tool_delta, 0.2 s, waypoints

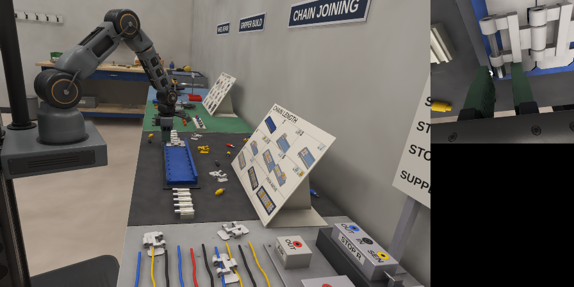R -193 412 1207, 0 100 0, 20 0 -98, 22. Base. Camera 456, 3 33 94, 100 -8 0

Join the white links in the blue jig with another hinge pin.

R492489485
